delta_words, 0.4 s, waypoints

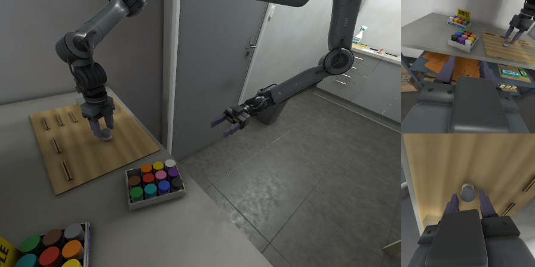R -295 474 540, 0 100 0, -38 0 -92, 48. L 135 424 559, -74 21 -64, -66 0 75, 60. Base. Camera 527, 9 63 77, 99 -14 0

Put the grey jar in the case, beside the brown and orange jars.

R left 1 down 1 tipaway 0 close 48 L right 0 B500500500
